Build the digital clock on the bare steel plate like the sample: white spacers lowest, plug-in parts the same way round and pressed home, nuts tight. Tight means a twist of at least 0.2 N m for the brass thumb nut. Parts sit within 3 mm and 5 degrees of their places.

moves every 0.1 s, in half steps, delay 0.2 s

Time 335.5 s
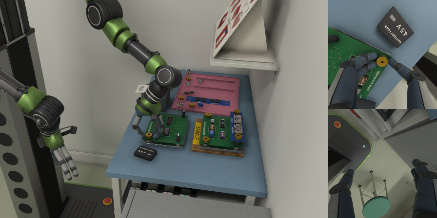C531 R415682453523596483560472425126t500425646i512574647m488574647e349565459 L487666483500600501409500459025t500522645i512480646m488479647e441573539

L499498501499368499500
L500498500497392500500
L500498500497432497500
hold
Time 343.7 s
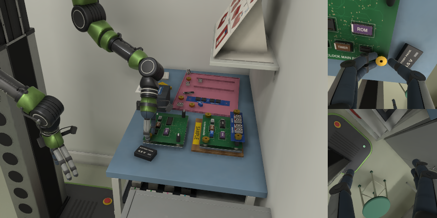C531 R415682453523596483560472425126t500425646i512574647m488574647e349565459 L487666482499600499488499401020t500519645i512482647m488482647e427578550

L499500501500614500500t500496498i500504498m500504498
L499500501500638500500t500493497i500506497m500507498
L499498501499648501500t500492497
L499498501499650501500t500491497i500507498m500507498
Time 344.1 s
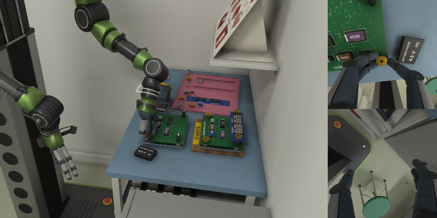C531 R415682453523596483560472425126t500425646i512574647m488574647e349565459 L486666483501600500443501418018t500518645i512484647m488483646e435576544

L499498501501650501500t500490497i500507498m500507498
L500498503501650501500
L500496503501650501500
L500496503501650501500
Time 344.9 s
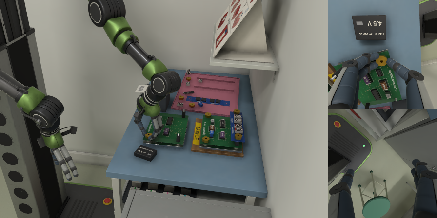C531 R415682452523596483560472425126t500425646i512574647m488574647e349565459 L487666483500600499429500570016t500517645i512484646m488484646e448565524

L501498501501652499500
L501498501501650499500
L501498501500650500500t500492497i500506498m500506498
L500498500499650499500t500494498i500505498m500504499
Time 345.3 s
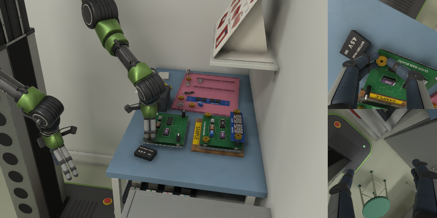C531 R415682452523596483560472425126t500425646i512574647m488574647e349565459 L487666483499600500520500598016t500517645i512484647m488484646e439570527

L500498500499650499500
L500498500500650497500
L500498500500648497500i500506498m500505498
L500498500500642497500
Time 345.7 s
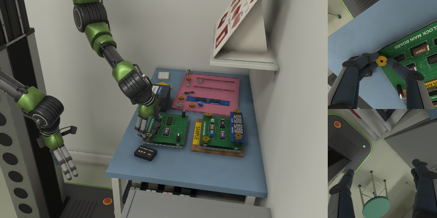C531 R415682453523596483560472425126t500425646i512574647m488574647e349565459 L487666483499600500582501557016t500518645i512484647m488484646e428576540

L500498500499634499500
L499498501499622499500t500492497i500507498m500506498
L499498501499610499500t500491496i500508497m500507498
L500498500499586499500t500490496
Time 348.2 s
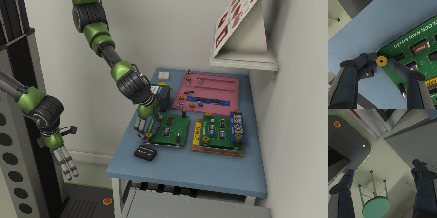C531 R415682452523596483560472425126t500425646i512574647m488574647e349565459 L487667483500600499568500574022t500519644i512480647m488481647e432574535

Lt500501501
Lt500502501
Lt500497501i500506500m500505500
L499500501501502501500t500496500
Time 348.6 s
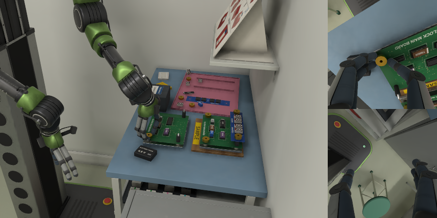C531 R415682453523596483560472425126t500425646i512574647m488574647e349565459 L487667483500600499564500577023t500520645i512480647m488480647e432574535

Lt500495500i500506500m500505500
L497500503t500498500i500500499m500501500
Lt500487495i500511496m500510496
Lt500477488i500520491m500519492
hold
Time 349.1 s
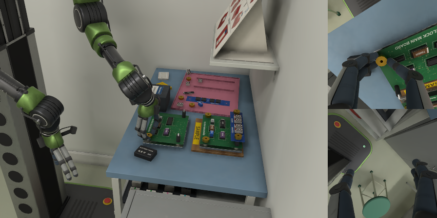C531 R415682452523596483560472425126t500425646i512574647m488574647e349565459 L487667483499600500565500576015t500516645i512484647m488484647e432574534

Lt500477488i500519492m500519492
Lt500476487i500521491m500521490
L497498500501512499500t500480490i500518493m500518492
L497498500500526497500t500477488i500520491m500520491
L499498501500540497500t500474486i500522490m500522490
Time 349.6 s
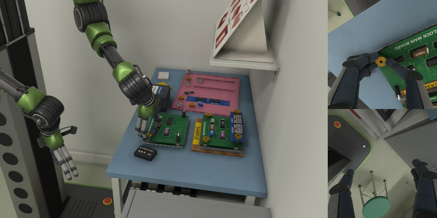C531 R415682453523596483560472425126t500425646i512574647m488574647e349565459 L487667483499600500566500575013t500515644i512485646m488485646e432574535

L499498501499546499500t500471483i500525488m500524488
L499498501500550500500
L499498501500550500500m500524489
L499498501500544500500
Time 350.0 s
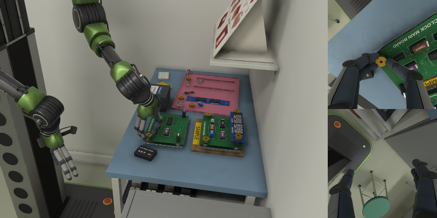C531 R415682453523596483560472425126t500425646i512574647m488574647e349565459 L487667483500600500580500560013t500515644i512485646m488485646e429576539

L499498501500534497500
L499498501500524497500
L499498501500520497500
L499498501500518500500
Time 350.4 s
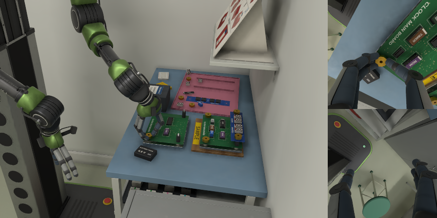C531 R415682453523596483560472425126t500425646i512574647m488574647e349565459 L487667483500600500592500540013t500515644i512485646m488485646e427577542

L499498501500518500500
L499498501500518500500
L499498501500518500500
L499498501500518500500
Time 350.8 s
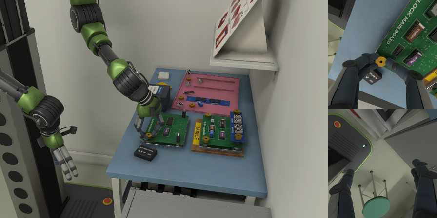C531 R415682453523596483560472425126t500425646i512574647m488574647e349565459 L487667483500600500595500531013t500515644i512485646m488485646e426577544

L499498501500494500500
hold
hold
hold
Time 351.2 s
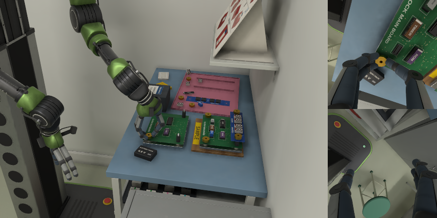C531 R415682453523596483560472425126t500425646i512574647m488574647e349565459 L487667483500600500596500528013t500515644i512485646m488485646e426577544

hold
L499498501499516499500
L497498500500530497500
L497496500500542497500
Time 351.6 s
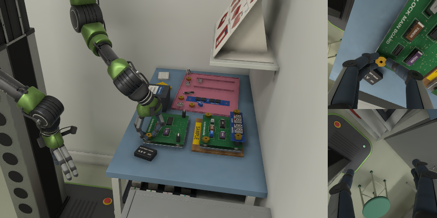C531 R415682453523596483560472425126t500425646i512574647m488574647e349565459 L487667483500600500596500527013t500515644i512485646m488485646e426577544

L497496500501544499500
L499498501500532500500
hold
hold
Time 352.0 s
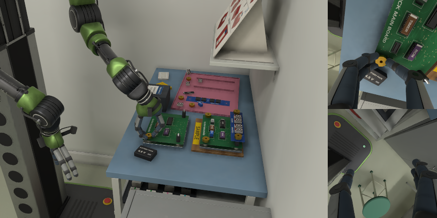C531 R415682453523596483560472425126t500425646i512574647m488574647e349565459 L487667483500600500600500506013t500515644i512485646m488485646e424578547

hold
L499496501t500478489i500519492m500518492
Lt500492497i500507498m500507498
L497496503500502500500t500501500i500499500m500499500
L497496503500500500500t500502500i500498500m500498500
Lt500503500i500498500m500497500
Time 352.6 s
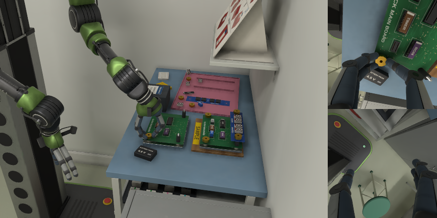C531 R415682452523596483560472425126t500425646i512574647m488574647e349565459 L487667483500600500600500505017t500517645i512482647m488484646e424578547

Lt500503500i500497500m500496500
hold
Lm500498499
L500500500i500498500m500498500
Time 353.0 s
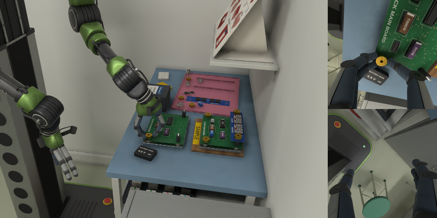C531 R415682453523596483560472425126t500425646i512574647m488574647e349565459 L487666483500600500600500505024t500521645i512480647m488480646e424578547

Lt500502500
L500490500
L499474501t500502501i500499500
L501458510500496500500m500499500
L507448524500488500500
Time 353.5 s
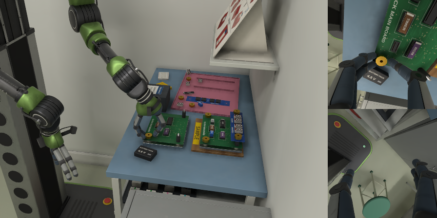C531 R415682453523596483560472425126t500425646i512574647m488574647e349565459 L487664483500600500600500505027t500523645i512478647m488479646e423578548

L520450551500472500500t500501500
L537458585500452500500
L549468615500434500500
L558476632500426500500
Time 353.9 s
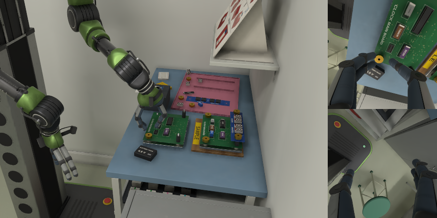C531 R415682453523596483560472425126t500425646i512574647m488574647e349565459 L490657490500600500598500519028t500524645i512478647m488478646e421579552

L559482636501422501500
L560486637503422500500
L559486636503422500500
L559486636501422499500
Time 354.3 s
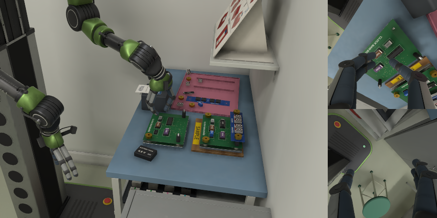C531 R415682453523596483560472425126t500425646i512574647m488574647e349565459 L501653515500600499577501563029t500524645i512478647m488478646e421579556

L560486634501420499500
L562486636501420499500
L558486632503424500500
L552488620503432500500
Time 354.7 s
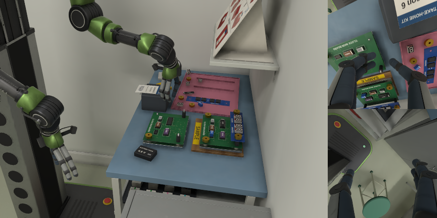C531 R415682453523596483560472425126t500425646i512574647m488574647e349565459 L510651535500600499546501589029t500524645i512478647m488478646e425579556

L544490601503442500500
L535492578503456500500
L523492551500470500500
L510496527
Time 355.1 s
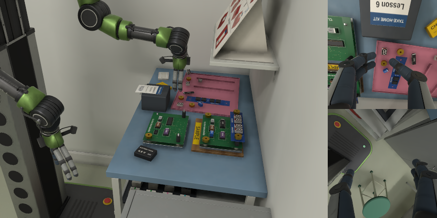C531 R415682453523596483560472425126t500425646i512574647m488574647e349565459 L518650553500600500512500599029t500524645i512478647m488478646e433577556

hold
hold
hold
hold
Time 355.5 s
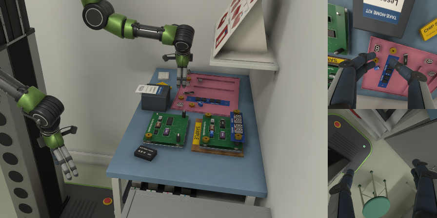C531 R415682453523596483560472425126t500425646i512574647m488574647e349565459 L519649557500600499505501600029t500524645i512478647m488478646e435577556

R500510500e500510500 L500508500e501510499
R500526500e500526500 L500524500e501526499
R499546501e503544500 L499544501e501542499
R497558500e504554499 L497558500e501550499
R497560500e504556499 L497560500e501552499
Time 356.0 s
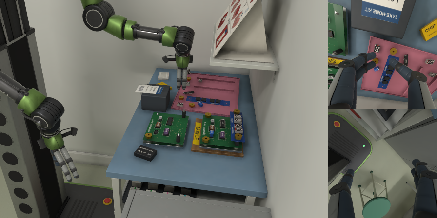C531 R415685453523596483560472425126t500425646i512574647m488574647e350569459 L519653557500600500505500600029t500524645i512478647m488478646e436580556

R500556500e503554500 L499556499e501552499
R500544500e496550501 L500544500e500552500
R500526500e493536501 L499526501e497540500
hold
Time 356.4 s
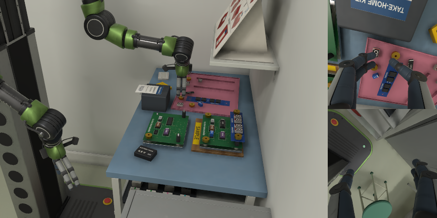C531 R415695453523596483560472425126t500425646i512574647m488574647e350578459 L519663556500600500505500600029t500524645i512478647m488478646e436589556

hold
L497500500
R497502500
hold
hold
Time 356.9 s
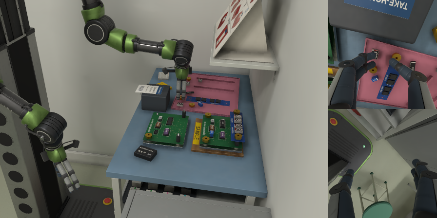C531 R415696453523596483560472425126t500425646i512574647m488574647e349580459 L519664557500600500505501600029t500524645i512478647m488478646e435592556

Lt500502501i500498500m500498501
Lt500513504i500487503m500486504
Lt500531504i500469504m500469504
Lt500540501i500457500m500457500
Lt500536497i500463497m500463497
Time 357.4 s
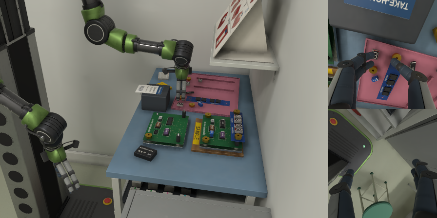C531 R415697453523596483560472425126t500425646i512574647m488574647e350580459 L519664557500600499505501600056t500537649i512465650m488464650e435592556

Lt500524495i500476495m500476495
Li500489497m500489497
hold
hold
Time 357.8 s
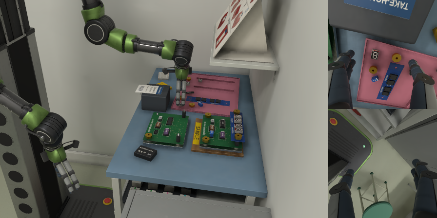C531 R415697453523596483560472425126t500425646i512574647m488574647e350580459 L519664557500600499505501600126t500574646i512428647m488427647e435592556

Lt500492500i500508500m500508500
Lt500488500i500512500m500512500
Lt500488500i500511500m500511500
Lt500489499i500510499m500510499
Lt500489500i500511500m500511500
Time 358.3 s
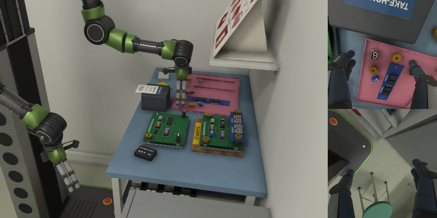C531 R415697453523596483560472425126t500425646i512574647m488574647e350580459 L519664557500600499505501600113t500566646i512436647m488436647e435592556

Lt500488500i500511500m500511500
Lt500488500i500512500m500512500
Lt500488496i500511497m500511497
Lt500488491i500512492m500511493
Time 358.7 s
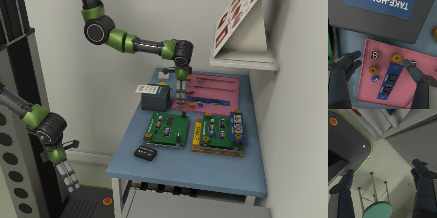C531 R415697453523596483560472425126t500425646i512574647m488574647e350580459 L519664557500600499505501600086t500552646i512449647m488448647e435592556

Lt500487485i500513485m500513486
Lt500488488i500511487m500512487
Lt500489493i500510492m500511491
Lt500490497i500510497m500510496
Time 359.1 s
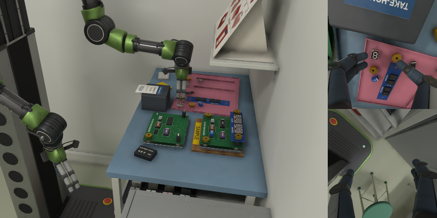C531 R415697453523596483560472425126t500425646i512574647m488574647e350580459 L519664557500600499505501600052t500535634i512466636m488465637e435592556

Lt500489499i500511499m500510499
Lt500489500i500512500m500512500
Lt500495498i500504499m500504499
Lt500498500i500502500m500502500
